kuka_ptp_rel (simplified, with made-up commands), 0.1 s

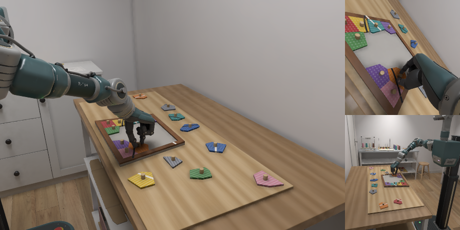R joints 70 88 -98 122 58 -32 24, 424 -292 40, 0 0 -100, 91 41 0, 6, tips 15 31 125, 16 60 126, 7 44 70, -10 41 62, -21 40 55. Torso joints 678. Base. Camera 169 -1063 460, 41 83 -38, 90 -44 -1

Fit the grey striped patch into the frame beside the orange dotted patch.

PTP_REL {A1 0.36, A2 0.36, A3 0.47, A4 0.37, A5 0.97, A6 -0.62, A7 -0.66}
GRIP(20.7)
SET_thumb({thumb_x 0.0, thumb_y -4.8, thumb_z 0.0})
SET_index({index_x -0.2, index_y 5.8, index_z 0.0})
SET_middle({middle_x 0.1, middle_y 0.1, middle_z 1.4})
SET_ring({ring_x 0.1, ring_y 0.3, ring_z 1.6})
SET_little({little_x -0.5, little_y 0.5, little_z 1.7})
